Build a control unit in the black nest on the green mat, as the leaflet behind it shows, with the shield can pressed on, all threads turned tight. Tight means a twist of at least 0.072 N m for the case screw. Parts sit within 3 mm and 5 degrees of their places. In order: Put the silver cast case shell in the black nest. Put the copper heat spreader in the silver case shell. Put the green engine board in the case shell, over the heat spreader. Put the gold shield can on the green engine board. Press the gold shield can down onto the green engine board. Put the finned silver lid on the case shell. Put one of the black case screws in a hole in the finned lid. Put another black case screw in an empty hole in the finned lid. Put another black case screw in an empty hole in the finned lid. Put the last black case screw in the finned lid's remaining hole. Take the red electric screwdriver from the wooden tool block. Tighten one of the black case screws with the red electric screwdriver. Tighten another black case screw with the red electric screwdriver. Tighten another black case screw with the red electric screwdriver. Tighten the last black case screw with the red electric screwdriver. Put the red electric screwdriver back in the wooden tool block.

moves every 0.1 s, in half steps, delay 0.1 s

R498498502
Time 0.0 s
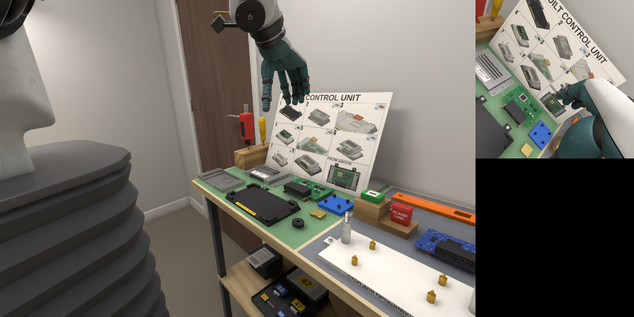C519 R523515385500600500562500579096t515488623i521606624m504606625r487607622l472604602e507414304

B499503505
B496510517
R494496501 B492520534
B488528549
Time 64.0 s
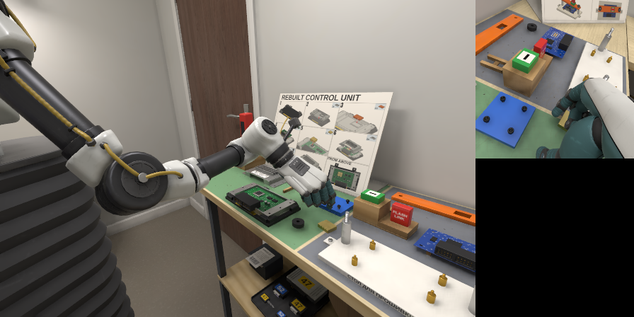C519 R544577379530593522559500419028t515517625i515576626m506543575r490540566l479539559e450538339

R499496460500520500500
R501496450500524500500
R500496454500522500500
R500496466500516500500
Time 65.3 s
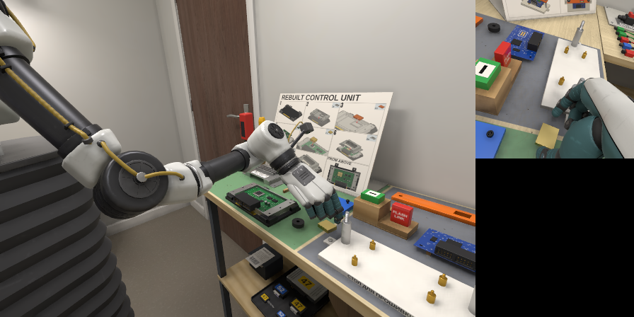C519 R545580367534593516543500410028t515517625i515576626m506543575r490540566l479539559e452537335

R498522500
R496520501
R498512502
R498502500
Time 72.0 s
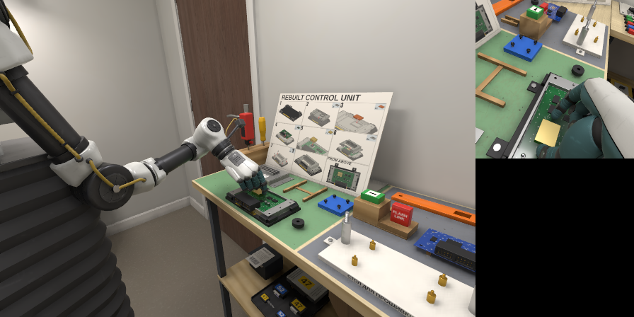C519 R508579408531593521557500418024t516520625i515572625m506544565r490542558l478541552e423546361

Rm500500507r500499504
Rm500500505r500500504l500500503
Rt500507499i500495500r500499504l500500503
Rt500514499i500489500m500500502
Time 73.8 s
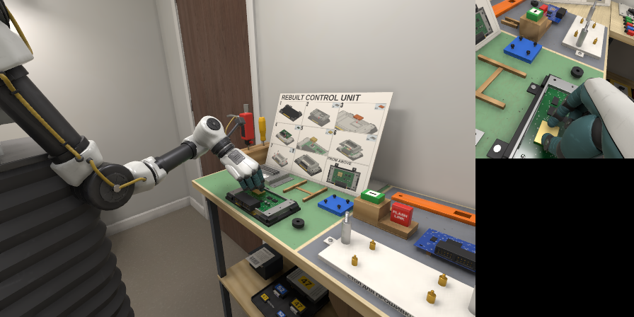C519 R508578408531593521557500418002t515534624i516559626m506544574r490540566l479539560e423546361

R498512500
R496518499500500500500
R498524500i499501500
R498530500t499500501
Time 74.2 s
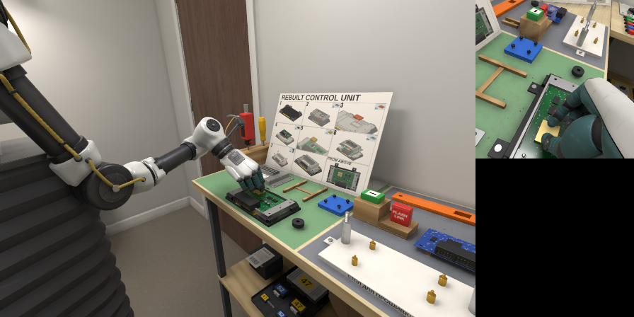C519 R508579408532592522557499418002t516534624i516559626m506544574r490540566l479539560e423546361

R498534500
R498536500
R498536500
R498538498t498499501
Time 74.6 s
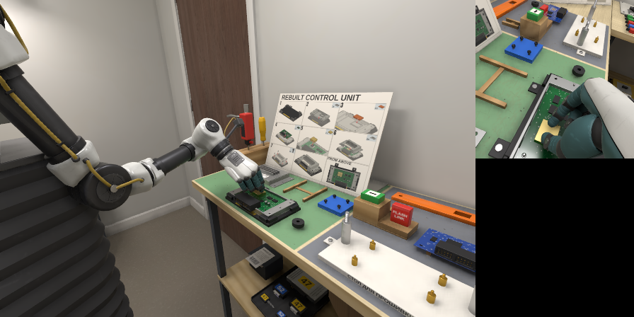C519 R508579408533592523557500418001t516535624i516559626m506544575r490540566l479539560e423546361

R498540498
hold
Rt497498500
Rt497497500
hold
Ri499500500
Rt496498501
R498540500i499501500
R498538500t496495501i499504500
R498528500
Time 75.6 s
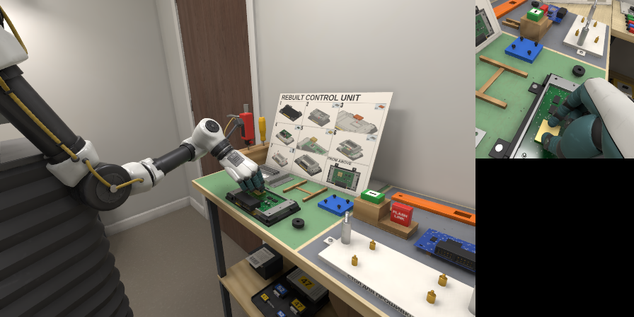C519 R508579408533592523557500418001t516535624i516560625m506544575r490540566l479539560e423546361

R498514498495500505500t496489501i498508500
R500494500495502507500t495474500i498521500
R500474500495502505500t495471499i498524499
R497462504496500503500t496475499i500513500
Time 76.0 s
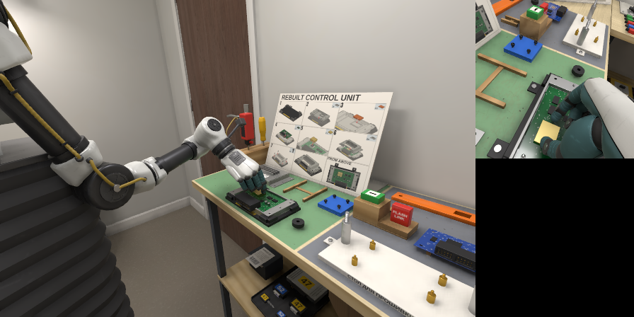C519 R509578408529593521557501418030t512515624i514578625m506544575r490540566l479539560e424546362

R496462501t502498499i501500500
R496476501t503507501i501495501
Rt503508501
hold
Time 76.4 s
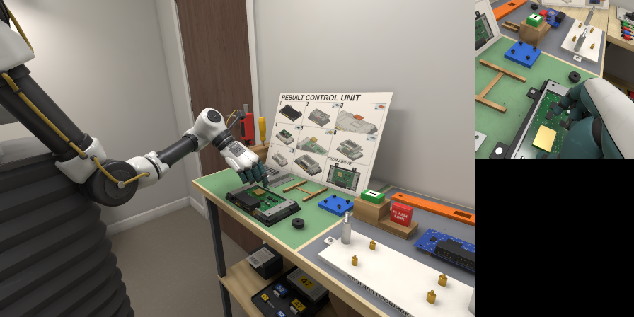C519 R508573408529594520557500418033t514513624i515578625m506544575r490540566l479539560e425545363

hold
hold
R499496504496496499500
R500496512494488501500
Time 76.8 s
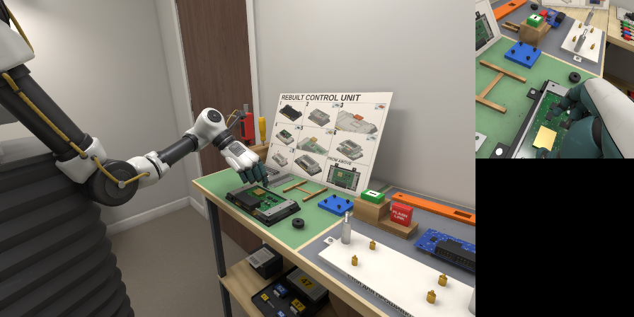C519 R509573408529594519558499418030t515516624i515577625m506544575r490540566l479539560e425545363

R503496521490480503500
R505496527485474504500
R508496533483468504500
R509494536481466504500
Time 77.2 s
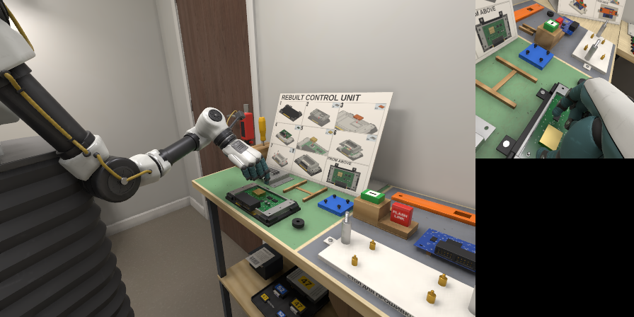C519 R510573412524596516568495427030t515516624i515577625m506544575r490540566l479539560e426544366

R509496536481464504500
R507494535481466504500
R507494535482466502500
R507494535482466502500
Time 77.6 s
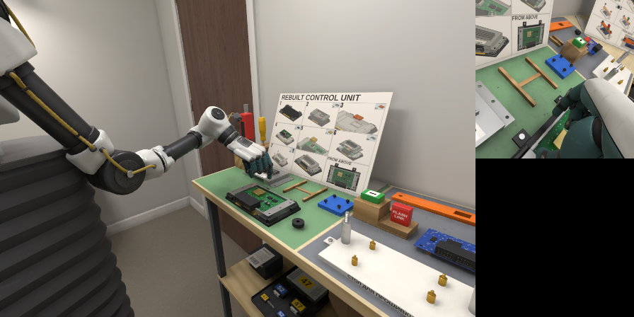C519 R512572420518598507585488449030t515516624i515577625m506544575r490540566l479539560e428541371

R507496535483464504500
R507496537483464504500
R507496537483464504500
R505496535481466504500
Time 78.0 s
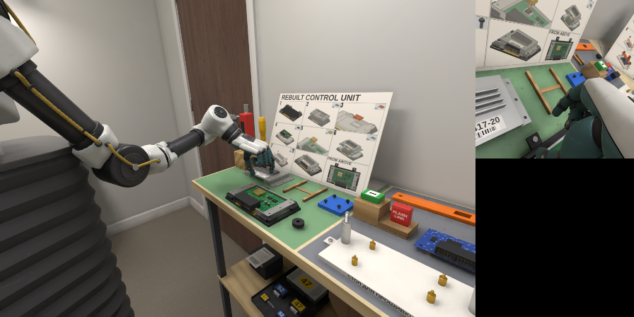C519 R514572427514599499595486473030t515516624i515577625m506544575r490540566l479539560e429539375

R507494535481466504500
R507494535481466504500
R507494537481464504500
R505496535483466504500
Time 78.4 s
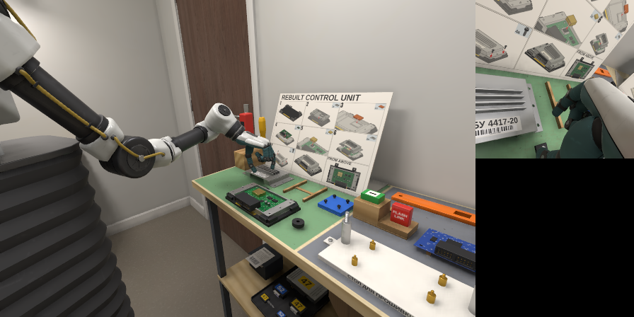C519 R516572434513598488599487499030t515516624i515577625m506544575r490540566l479539560e432535380

R505496535483466504500
R505496535483466504500
R505496537481464504500
R507496537481464504500
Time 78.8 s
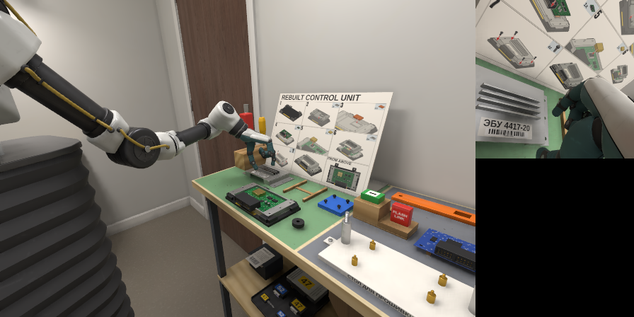C519 R518572441514597479597491523030t515516624i515577625m506544575r490540566l479539560e434531384

R507494535481466504500
R506496533483466504500
R504498533484468502500
R504500533486470502500
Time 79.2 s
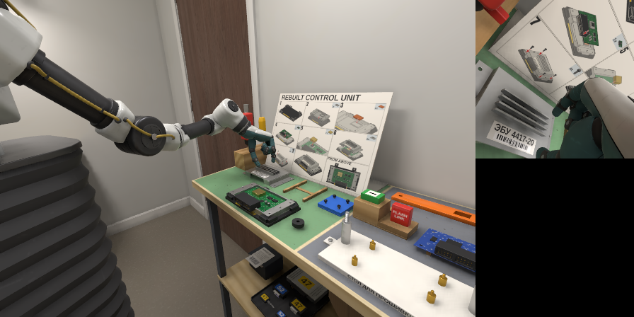C519 R519572447517594471589498546030t515516624i515577625m506544575r490540566l479539560e437525389

R504506529490478503500
R503514525494486501500
R500512514
R499504506500498500500
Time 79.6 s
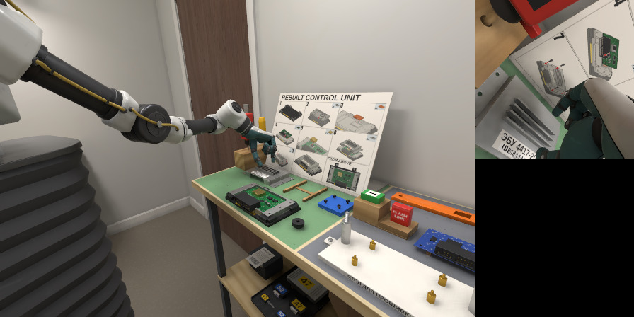C519 R521574452519593468583502556030t515516624i515577625m506544575r490540566l479539560e439520393

R498496500
hold
hold
R498506498500500498500
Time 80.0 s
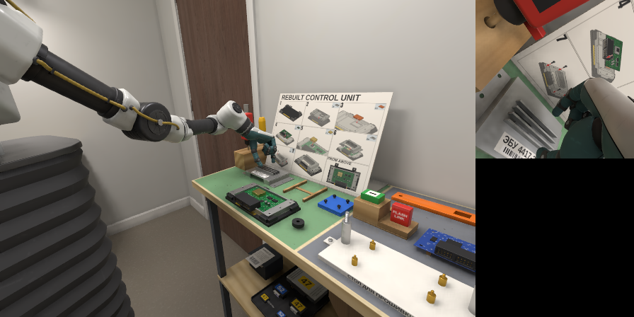C519 R521575452519593468583502556030t515516624i515577625m506544575r490540566l479539560e440519394

R498514500503500496500
R496520497
R496518497
R496516497
